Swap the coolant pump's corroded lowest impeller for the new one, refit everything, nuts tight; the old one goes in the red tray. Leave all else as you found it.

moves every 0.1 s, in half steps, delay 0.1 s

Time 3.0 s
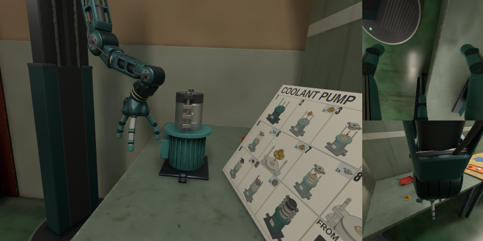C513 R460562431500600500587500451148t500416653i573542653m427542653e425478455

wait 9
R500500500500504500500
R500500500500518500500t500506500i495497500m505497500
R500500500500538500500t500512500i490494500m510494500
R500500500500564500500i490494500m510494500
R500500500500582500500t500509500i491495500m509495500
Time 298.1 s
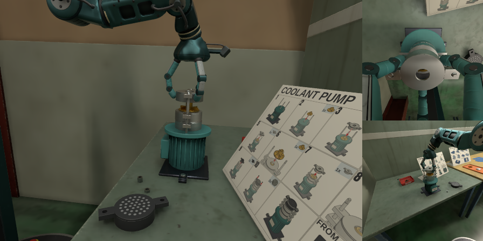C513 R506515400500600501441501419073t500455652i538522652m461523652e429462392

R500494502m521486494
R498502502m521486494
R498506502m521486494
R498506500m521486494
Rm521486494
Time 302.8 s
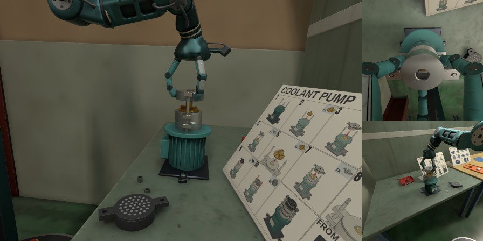C513 R506515400500600500440500420073t500455652i538522652m460523652e430462393

Rm521485494
Rm521485494
Rm521485494
Rm521485494
R498498500m521485494
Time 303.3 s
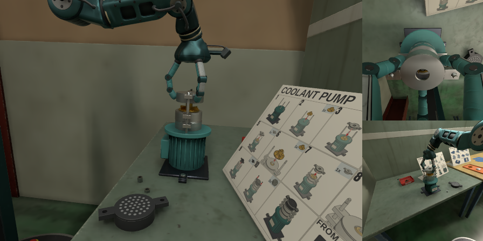C513 R506516400500600500440500420073t500455652i538522652m460523652e430462393

R498508500m521485494
R500518500m521485494
R500524500m521485494
R500520500m521485494
R498516500m521485494
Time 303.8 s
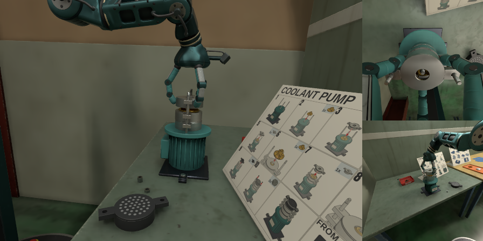C513 R506521400500600500440500420073t500455652i538522652m460523652e430462393

R498512500m521485494
R500506500m521485494
Rm521485494
Rm521485494
Rm521485494
R500498500t500513497i484491496m516488496
Rt500504499i494497499m505496499
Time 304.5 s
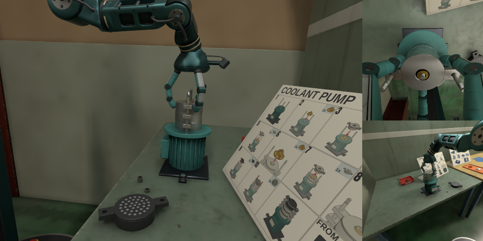C513 R506523400500600500440500420074t500455652i539522652m460523652e430462393

Rt500499500i501500500m499500500
Rt500499500i501501500
Rt500498500i501501500m499501500
Rt500498500i502501500m498501500
Rt500494500i505503500m495503500
Ri506503500m495503500
Rm497502500
hold
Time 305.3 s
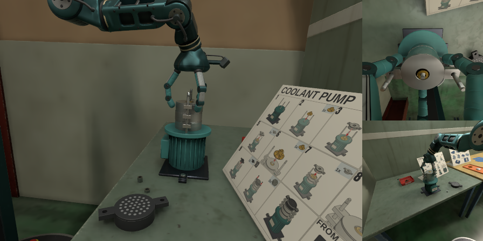C513 R506523400500600500440500420088t500448652i545526652m454526652e430462393

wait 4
R500498500
R500486500
R500474500
R498458500
R498448500
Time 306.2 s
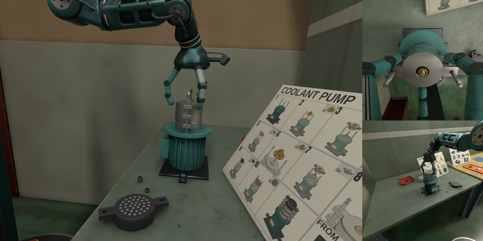C513 R506519400500600500440500420089t500447652i546527652m454527652e429462393

R500442500
R500444500
R500456500
R500470500
hold
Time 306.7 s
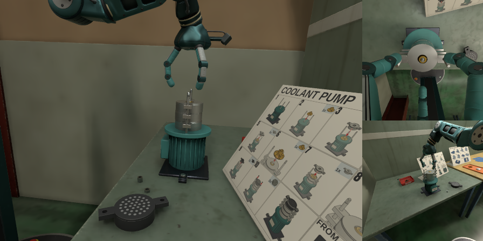C513 R506506400500600500440500420090t500447652i546527652m454527652e431461393

hold
R500500500
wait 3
R502500500
hold
hold
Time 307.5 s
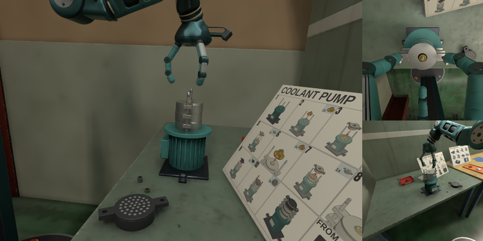C513 R506505400500600500440500420090t500447652i546527652m454527652e431460392

hold
R490492490500508500500t500506500i495497500m505497500
R478484478500518500500t500511500i490494500m510494500
R461482461500532500500t500512500i489494500m510494500
R443486447500544502500t500512500i490494500m510494500
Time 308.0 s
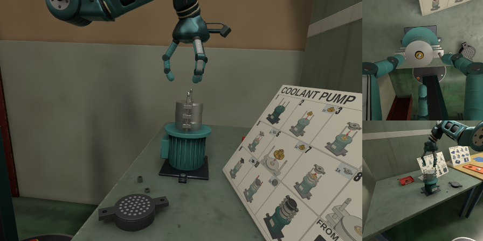C513 R502502396500600500431500428072t500456652i538522652m461522653e427464391

R427494435498558502500t500512500i490494500m510494500
R415504427498566500500t500512500i490494500m511494500
R417524431500564500500t500512500i490494500m511494500
R429546441500556502500t500512500i490494500m511494500
R449576457498542502500t500505500i490494500m510494500
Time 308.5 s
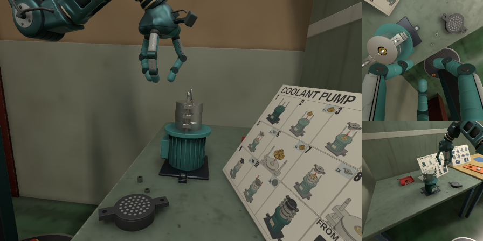C513 R482506379500600501403500474038t500474652i525514652m476514653e406475390

R464598471498528502500t500505500i496498500m505497500
R478616484500518500500t500503500i496497500m504498500
R488620492500510500500t500507498i494496497m507496497
R492624496498506500500t500502500i498499500m502499500
R494620496498504498500t500505498i494497497m507496497
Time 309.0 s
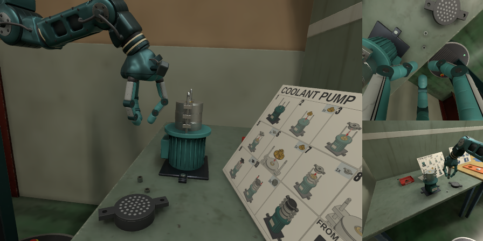C513 R476535374499600500400499490019t500482651i516509651m485509651e396478392

R494608496498504498500t500498501i501501501m498501501
R494592496
R498564498500502498500
R498542498
R500520500
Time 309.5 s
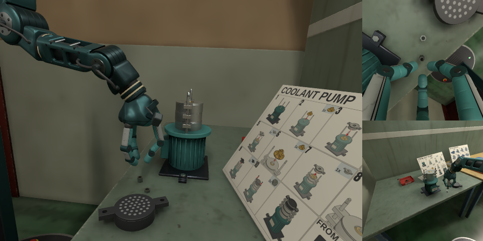C513 R475556373500600500400500493022t500480652i517510652m484509652e398477391

hold
hold
hold
R500516500
R500532502
R500540502
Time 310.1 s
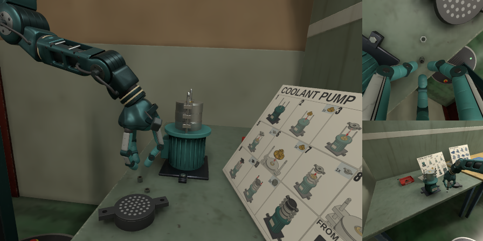C513 R474559373500600500400500493022t500480652i517510652m483510652e399477391

R500538502498498500500
R500534500
R500524500
R500512500
R500504500
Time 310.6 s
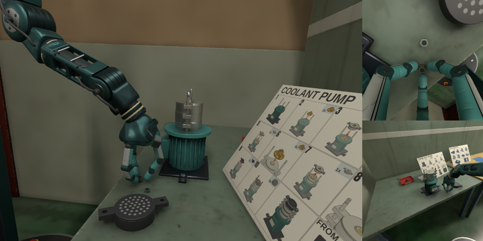C513 R474568374500600499400500492022t500480652i517510652m483510652e404475390

hold
hold
Rt500505500i497498500m504498500
hold
Rt500505500m504498500
Rt500505500i496498500m504498500
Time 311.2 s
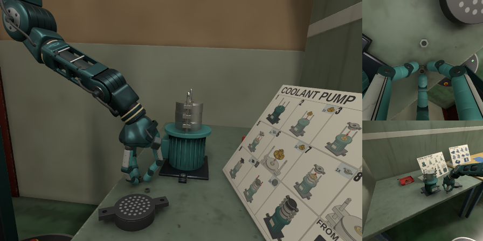C513 R475568374500600499400500492016t500484652i515508652m486508652e404475390

Rt500505500m504498500
Rt500505500i497498500m504498500
Rt500501499i499499499m502499499
Rt500504497i494497497m506497496
Rt500507495i490494494m510494493
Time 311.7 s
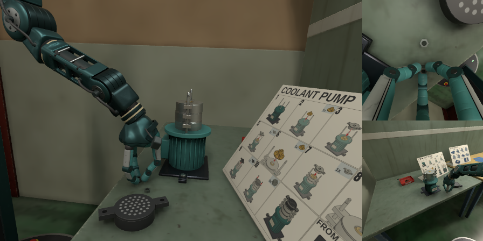C513 R475568374500600499400500492010t500488653i513507652m488507653e404475390

Rt500509495i489494494m511494493
R500490500t500508496m510494494
R500472502500498500500
R502450504502494500500m509495495
R506426506502490500500
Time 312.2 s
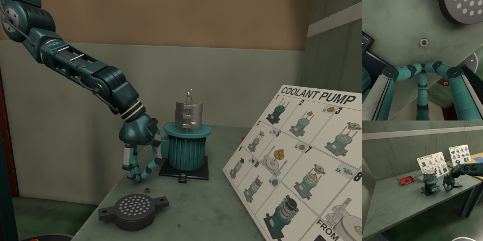C513 R475564374500600499400500491008t500489652i512507652m490506652e400477391

R512404506500486500500
R514390508500482502500
R514382508500480502500
R514380508500478502500
R516380510500474500500
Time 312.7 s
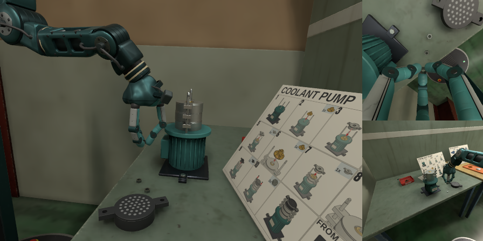C513 R478537376500600499403500477008t500489652i512507652m490506652e398477392

R522380516500468500500
R532392525502454502500
R543408535502434504500
R553434545500418502500
R561462551500406502500
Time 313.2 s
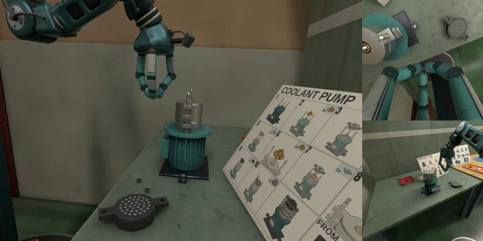C513 R485510382500600499421500438008t500489652i512507652m490506652e413471388

R563482555502402502500
R563492557502400500500
R557498553502408500500
R549498545502422500500
R537498535502440500500
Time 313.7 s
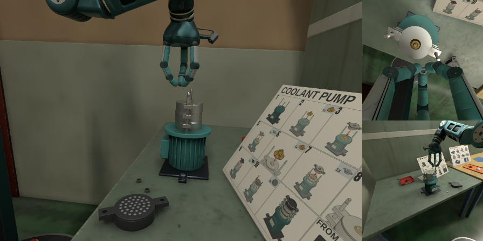C513 R501506395500600499495499400008t500489652i512507652m490506652e438454389

R524500522500460500500
R512500512500476500500
R504498504
hold
hold
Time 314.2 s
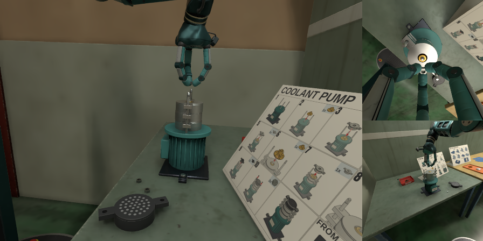C513 R506506400500600500522500402008t500489652i512507652m490506652e444447390

R500502500
hold
hold
R500518500
R500536502
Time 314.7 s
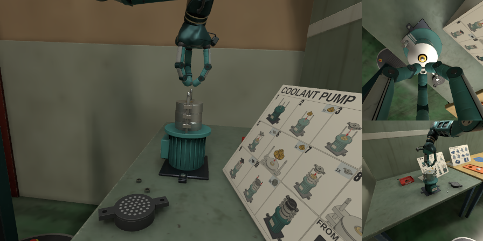C513 R506507400499600500522500402008t500489652i512507652m490506652e444446390

R500546502500500498500
R500544502
R500534502
R500520502
R502510500
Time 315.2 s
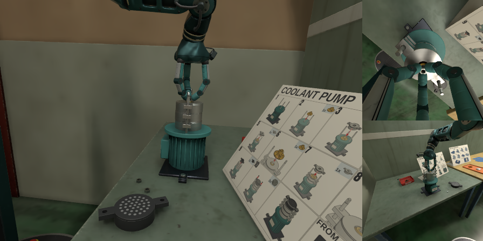C513 R505517400500600500522500402008t500489652i512507652m489506652e445445390

hold
hold
hold
hold
R502500500500536500500
R502502500500574500500t500507497i490493494m510495495
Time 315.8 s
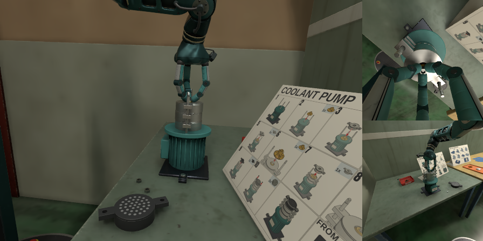C513 R506518400500600500520500402008t500489652i511507652m489506652e444447390

R502502500500590500500
R502502498500592500500
R502502498500590498500
R500502498500592498500
R500502498500592500500
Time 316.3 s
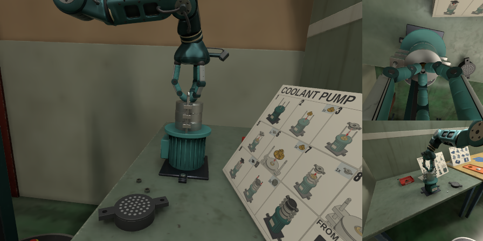C513 R506517400500600500444500417008t500489652i511507652m489506652e429462393

R500502498500590500500
R500502498498590500500
R500502498498584500500
R500502498500554498500
R500502498500522498500
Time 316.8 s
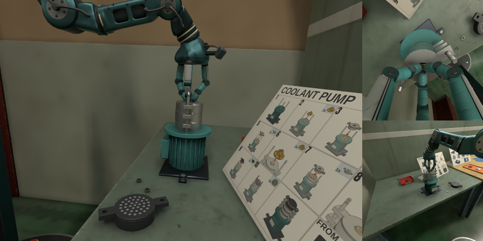C513 R506517400500600500402500481008t500489652i511507652m489506652e423467398

hold
hold
R500502498500496502500t500505498i492495496m508496496
Rt500502500i497498499m503499499
R498502498500496502500t500499500i501500500m499500500
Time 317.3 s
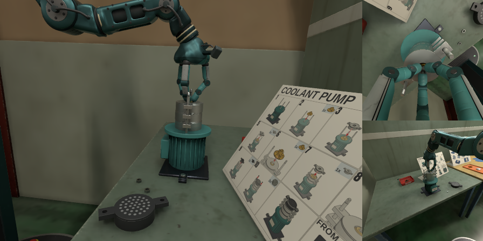C513 R506517400501600500401501484008t500489652i511507652m489506652e423467398

R498502498498488500500t500498500i501501500
R498502498498454502500t500498500i502501500m498501500
R498500498500420502500t500498500i502501500m498501500
R500500498500402500500t500497500i502501500m497502500
R500500500502402500500
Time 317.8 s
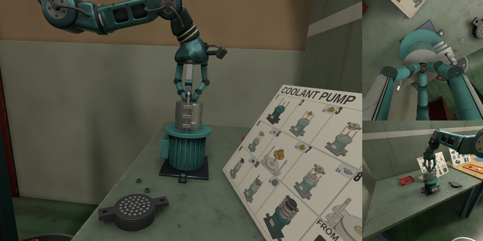C513 R506517400500600499415500447014t500485652i514508652m486508652e426465394

R500500500502436500500t500498499m498501500
Rt500499499
hold
R500498502t500501500
R500498500
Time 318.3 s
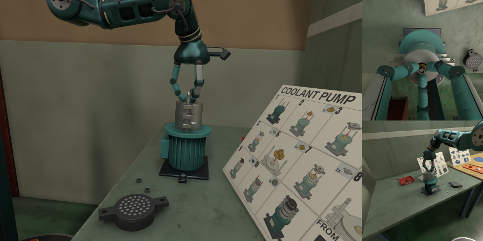C513 R506517400500600500440500420018t500483651i515508652m485509652e429462393

R492500490t500500501
R486502480t500499501i501500500
R504502480
R528500484
R534502507t500505498
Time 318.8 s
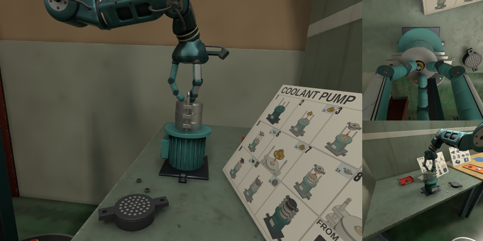C513 R506517397500600500440500420021t500479654i515509652m484509652e431460391

R523500534t500502499
R495500548
R473502554t500499500m505497499
R460504521m506496498
R456504487m502499499
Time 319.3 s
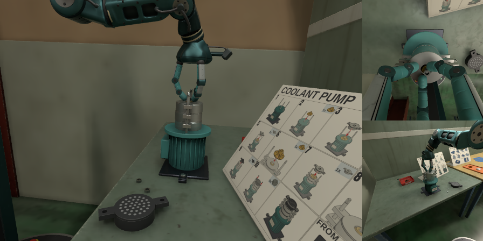C513 R506517404501600500440500420023t500482652i520512654m483510653e428463395

R467504457i493496498
R493502448i491495497
R527500464
R552502485i499499500
R552502507t500509497
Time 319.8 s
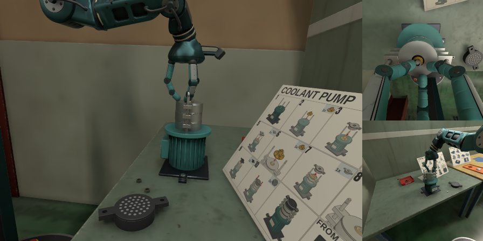C513 R504517398500600501441501419023t500476654i514508652m485509652e431461391

R529502533i501501501
R495500546t500501500
R471502550m507496498
R458502521m507496498
R456502489m502499499
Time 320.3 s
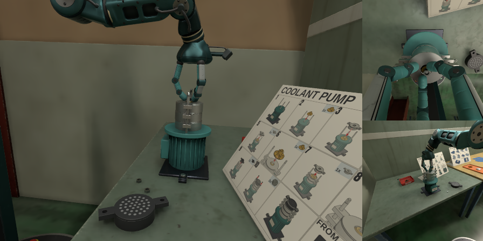C513 R506517404501600500440501420023t500483652i520512654m484509652e428463395

R469506457i492496497m500500501
R495504448i491495496m499500500
R529500462i495497497
R552500483i498499499
R552502507t500508497i501500501
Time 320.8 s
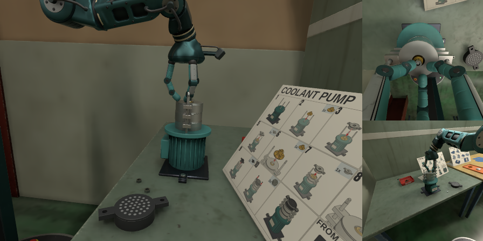C513 R504517397501600501441501419022t500476654i514508651m484509652e431461391

R529504533
R495500546t500501499i502501501m502499500
R471502552t500499500
R460502523t500499501m507496499
R456502489t500499501m502499500
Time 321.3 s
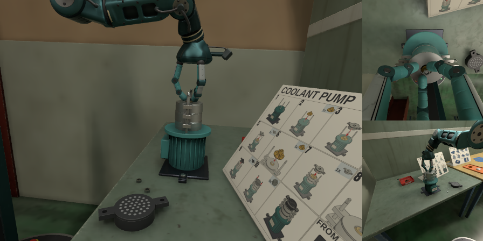C513 R506517404501600500440501420024t500482652i520512654m483510653e428463395

R471506462i492495498
R495504448i490494497
R529500462i494497498
R550500483i498499499
R550502507t500508497i501501500
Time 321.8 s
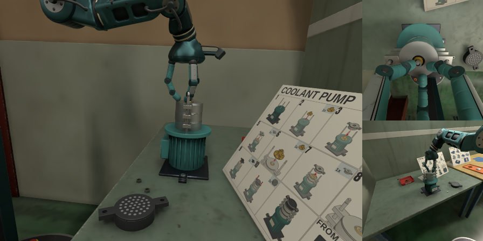C513 R505517397501600501441501420022t500476654i514508652m485509653e431461391

R529502533t500505498
R495502548t500501500i502501501
R471502550m507496498
R458504519m507496497
R456504487
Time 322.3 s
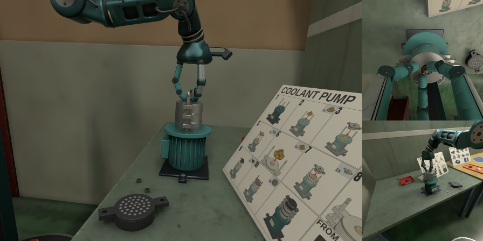C513 R506517404501600500440501420023t500482653i520511654m484509653e428463395

R469506459m500500499
R493502450i492495497m499501501
R527500464i495497498
R550502483i499499500
R552504509t500508497
